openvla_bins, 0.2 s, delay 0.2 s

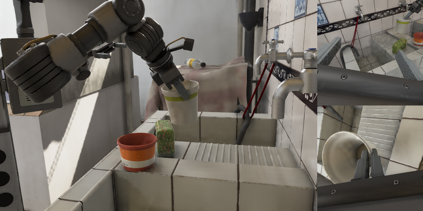R 75 -33 774, 53 65 54, 21 52 -83, 6. L -207 -270 1326, 79 18 -59, -58 54 -61, 110. Camera 636, -4 -97 -22

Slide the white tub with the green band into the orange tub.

99 131 113 121 127 134 0 128 128 128 128 128 128 255
